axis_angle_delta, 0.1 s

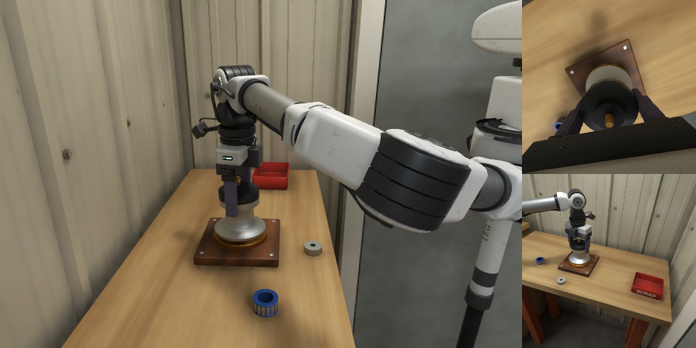R 704 -94 950, 1 -1 -100, -28 -96 0, 79. Camera 679 551 1249, -3 -93 -35, -100 3 -1

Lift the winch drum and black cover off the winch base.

position: 0.0 0.0 0.0; rotation: 0.07 -0.01 1.00 0.5; gripper: 6.9
